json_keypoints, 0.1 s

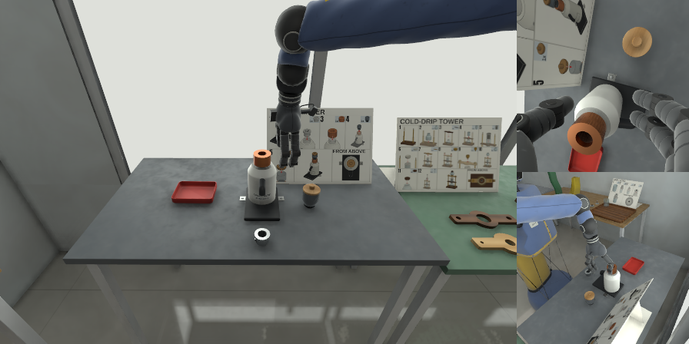R 795 -291 209, 22 -4 -97, -97 12 -22, 76, tips 0 -50 177, 15 48 178, -15 48 178. Base. Camera 141 -29 582, 81 -22 -54, -27 -96 0
{"arm": {"points": [768.5, -286.0, 326.1, 840.9, -297.0, 219.8, 748.5, -285.7, 198.6], "thumb": [0.0, -49.7, 176.8], "index": [15.2, 48.2, 177.9], "middle": [-15.2, 48.4, 178.2]}, "base": [0.0, 0.0, 0.000]}

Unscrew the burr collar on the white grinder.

{"arm": {"points": [798.2, -262.1, 343.5, 854.2, -288.0, 229.9, 770.9, -241.6, 218.8], "thumb": [0.0, -49.9, 176.8], "index": [15.2, 48.5, 177.9], "middle": [-15.2, 48.9, 178.1]}, "base": [-0.2, 0.0, 0.000]}
